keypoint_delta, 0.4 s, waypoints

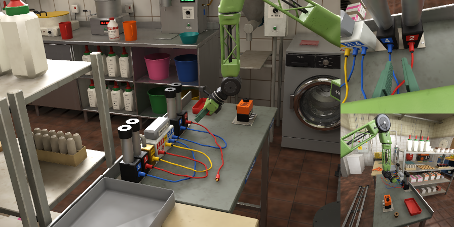R 69 764 1691, -66 74 15, 22 0 98, 24. Base. Camera 845, -3 39 92, 100 7 0

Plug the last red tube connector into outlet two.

R524489428517499429480499429 B500500500
